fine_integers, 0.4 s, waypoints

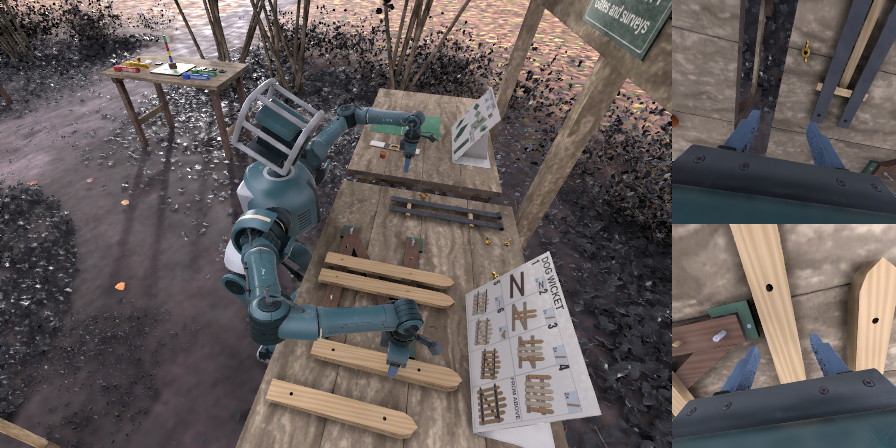R 479 -396 70, 0 0 -100, 2 -100 0, 70. L 432 452 141, 0 0 -100, -1 -100 0, 64. Base. Camera 407 -818 922, -16 71 -68, 97 24 2
47904,-39554,6984,31409,325,-50,7000,43234,45194,14128,31406,-146,19,6440,0,0,0

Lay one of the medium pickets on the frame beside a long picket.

47899,-39285,3038,31412,191,-50,7000,43232,45124,14218,31393,-148,21,6440,-13,6,0
